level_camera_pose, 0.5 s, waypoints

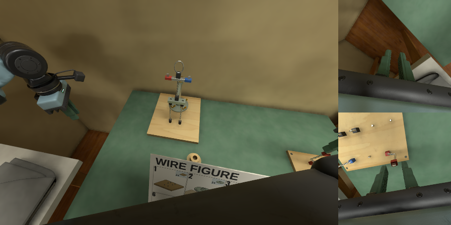R 540 396 156, 6 100 -1, -98 6 18, 30. L -348 368 280, 0 100 -1, 34 -1 -94, 17. Base. Head -10 52. Camera 529, 0 79 62, 100 0 0
R635599289506600499402506518030 L413592320500600499534499406017 B500500500 E500500

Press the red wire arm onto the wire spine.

R636606289506600499402506519030
